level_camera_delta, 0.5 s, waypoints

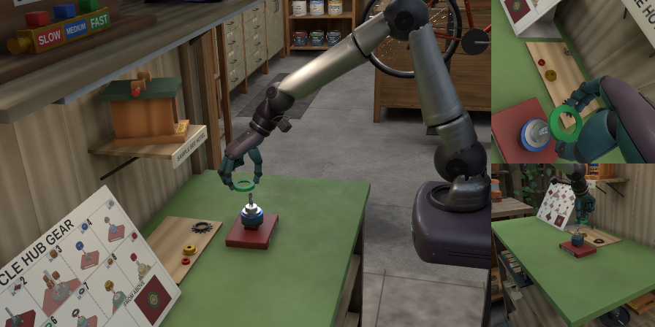R -48 617 1283, -2 100 0, -95 -1 -31, 51, tips 15 12 124, 24 78 126, 6 77 125, -10 42 58, -22 41 53. Base. Camera 770, -3 40 91, 100 7 0

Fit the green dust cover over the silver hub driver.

R514508491499500498485t500507500i500496500m500498500r500500500l500500500 B500500500
